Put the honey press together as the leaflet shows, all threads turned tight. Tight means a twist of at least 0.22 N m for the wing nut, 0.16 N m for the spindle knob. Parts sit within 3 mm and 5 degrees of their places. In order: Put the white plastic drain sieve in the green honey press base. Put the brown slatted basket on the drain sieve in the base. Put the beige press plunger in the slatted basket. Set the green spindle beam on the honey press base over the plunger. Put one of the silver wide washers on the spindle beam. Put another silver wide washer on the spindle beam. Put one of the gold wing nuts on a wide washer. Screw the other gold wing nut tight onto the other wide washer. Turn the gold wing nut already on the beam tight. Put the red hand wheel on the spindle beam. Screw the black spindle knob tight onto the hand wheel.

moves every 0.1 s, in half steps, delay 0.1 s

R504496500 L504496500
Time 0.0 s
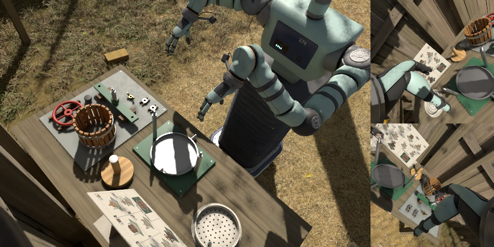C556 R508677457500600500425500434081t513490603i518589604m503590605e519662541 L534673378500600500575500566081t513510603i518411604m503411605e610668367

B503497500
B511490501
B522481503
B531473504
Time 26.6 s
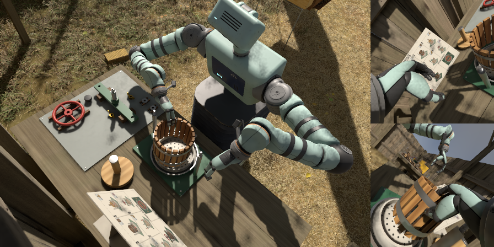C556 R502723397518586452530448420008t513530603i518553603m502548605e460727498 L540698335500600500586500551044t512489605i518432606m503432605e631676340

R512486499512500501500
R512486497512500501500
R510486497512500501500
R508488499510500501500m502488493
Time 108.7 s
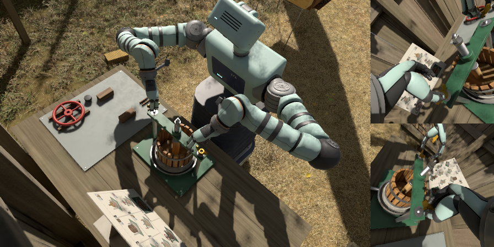C556 R486704402500600497519497402011t513527604i518551605m503549605e452695485 L527700360499600500590501544044t513489605i517433605m504433605e615666338

R502512504i499486494m501494497
R502510502
R502508502e502518496
R502506502t502518493
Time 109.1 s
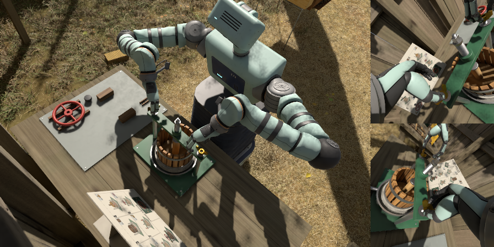C556 R486707402500600495519495402011t513526604i518550605m503549605e452697486 L526700360500600500590501544044t513489605i517433605m504433605e615666338

R500506502500506500500t502519493
R500500502500532500500
R500500500500560500500t502520492i499485494
R500500500500574500500
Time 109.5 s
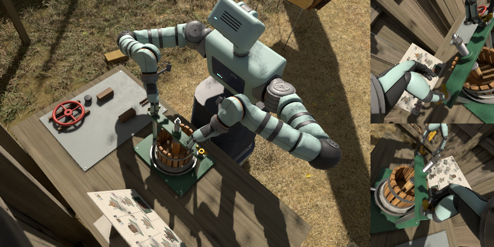C556 R486708402500600495509495400011t513526604i518550605m503549604e451697486 L527700360499600500590501544044t513489605i517433605m504433605e615666338

R500500500500576500500e503446474
R500500500500576500500t503521492
R500500500500570500500
R500498500500542500500i499484494m501493497
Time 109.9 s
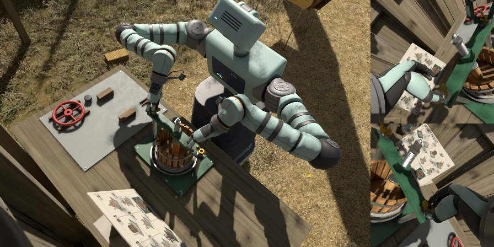C556 R486709402497600496453495412011t512526603i518550605m503549604e452683481 L527700360500600500590501544044t513489605i517433605m504433605e615666338

R500498502500514500500i499485494
hold
Rt504520493i498486494m501494498
hold
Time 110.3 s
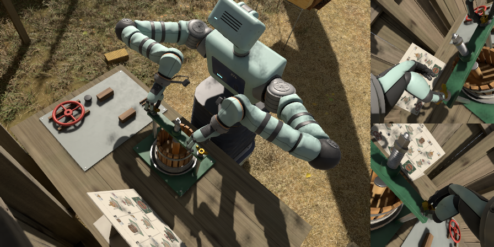C556 R486708402496600496437495422011t512526604i519550605m503549605e454677478 L527700360499600500590501544044t513489605i517433605m504433605e615666338

Rt504518493i498487494
Rt503514495i499490496m500496498 L500500502
R500494500504500496500t501505499i500497499m500499499 L502512502500500498500
R500490500507500491500t499500500i501500500m500501500 L504524502502502498500
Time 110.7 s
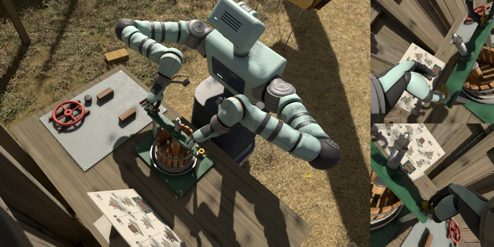C556 R486708402497600497437495422011t513526604i518550605m503549605e454677478 L527700360500600500590501544044t513489605i517433605m504433605e615666338

R500488500505500493500t499499500i500501500m500502500 L502526502
R502488498t500499500i500502500m500502500 L504520500
R506490483t500499499i500503500m500503500 L510510485
R508494465t500496499i500507500m500507500 L515502468
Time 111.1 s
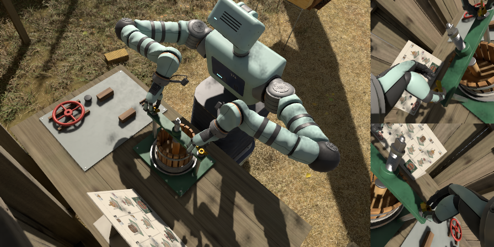C556 R486707401500600500437500423017t512522604i518552605m503551605e454676477 L527706359501600500590499543044t513489605i517433605m504433605e616668338

R493498456t500490499i500512500m500513500 L500500462
R474500461t501487500i500513500m500514500e502530478 L480498464
R458500478t501488500 L464498482
R454500501t501492500 L458498502498498500500
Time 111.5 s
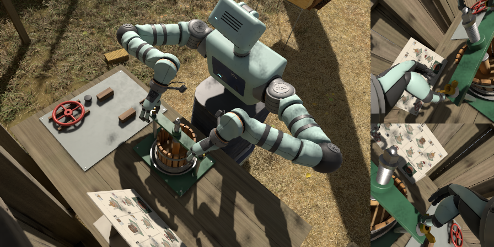C556 R483707392501600501437501422042t513509604i518564605m503564605e456678471 L526706351501600501590499543046t513491605i517433605m504433605e618670338

R464498524 L464496526
R480496542t498500500i499501500 L480496540t500497500
R503498546t496499500 L503496546t501497500
R524498542t496499500 L522496542t502498500
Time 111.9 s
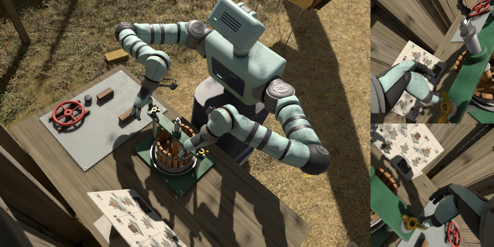C556 R476707397500600500437500423047t515507604i518567605m503567605e453680477 L520707356501600500590500544044t510489604i517433605m504433605e609670337

R539496524 L537496524t503500500
R544496501t498500500 L542498502t503501500
R538498478t499501500 L538498478t502502500
R524498461t500501501 L522498461t501503500
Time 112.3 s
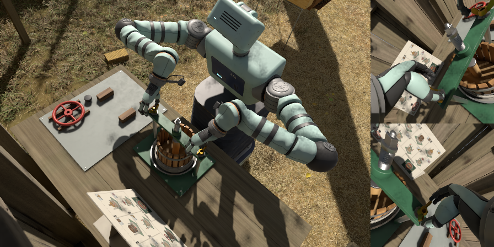C556 R484707400500600500437500422047t510507604i517567605m503567605e454677478 L527707359500600500590500544041t514486604i517433605m504433605e614669337

R500498460t502502501 L500500458t499503500
R478498466e504526477 L480498464
R464498484t503504500 L464498484t497501500
R458500502t503505500 L456498505500500500500t497499500
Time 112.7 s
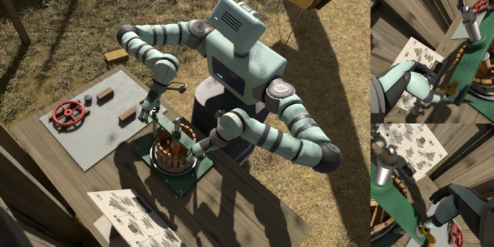C556 R483707392500600501437501422048t512506605i517567605m503567605e456679471 L526707351500600500590499544046t514491604i517433605m504433605e618670338

R464498524t501505500 L464498526t498498500
R478498540t500504500 L480496540t500497500
R501496546 L503494546t501497500
R522496542t498501500 L522496542t503497500
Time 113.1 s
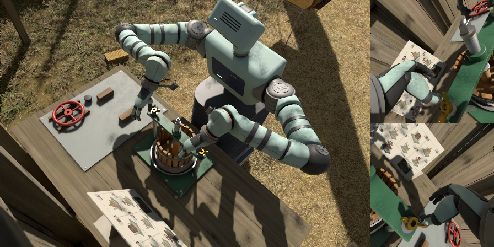C556 R476707397500600500437500423043t515512605i517567605m503567605e453681477 L520707356501600500590499544045t510490604i517433605m504433605e609670336

R537498524t497499500 L539498524
R544498501t497498500 L544498501t503501500
R538498480t498497500 L536498476t502502500
R524498463t500496500 L522498461
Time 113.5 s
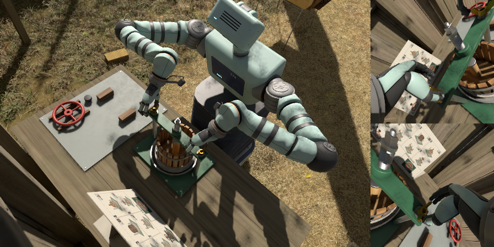C556 R484707400500600500437500422042t511513605i517567605m503567605e454678478 L527707359500600500590500544042t514487604i517433605m504433605e615669337

R502498458 L498498460t499502500
R480498464t503499500 L478498464t498502500
R464498482e498526496 L464498484t497501500
R458498502t502502500 L456498505
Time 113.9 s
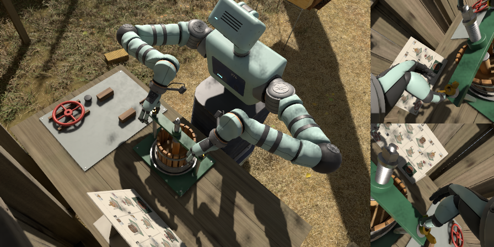C556 R483707392500600501437501422048t512507605i517567605m503567605e456678471 L526707351501600501590499544046t514491604i517433605m504433605e618670337

R464498526t501503499 L464498526t498498500
R478498540 L482496542t500497500
R501496544t498503499 L505496546t501497501
R520496540t497501500 L524496540t503497501
